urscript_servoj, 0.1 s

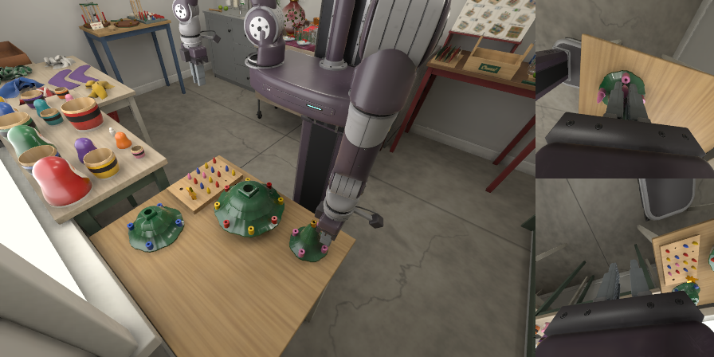R joints 64 13 17 134 0 16 -57, 172 -419 1053, 0 0 -100, 13 99 0, 22. L joints 16 40 45 100 -2 -5 -98, 318 263 857, -2 -1 -100, 99 11 -2, 12. Torso joints 830. Base. Camera 695 363 1429, -55 -46 -70, -65 76 1
servoj([1.1211, 0.2322, 0.2942, 2.3335, -0.0033, 0.2776, -0.9880]) # right
rq_move(195) # right
servoj([0.2854, 0.6972, 0.7929, 1.7516, -0.0313, -0.0850, -1.7185]) # left
rq_move(223) # left
set_torso([0.830])
set_base([0.000, 0.000, 0.0000])

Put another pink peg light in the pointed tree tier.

servoj([1.1206, 0.2319, 0.2943, 2.3339, -0.0054, 0.2774, -0.9854]) # right
servoj([0.2820, 0.7106, 0.7975, 1.7405, -0.0050, -0.0971, -1.7415]) # left
rq_move(231) # left
set_base([0.000, 0.000, -0.0001])
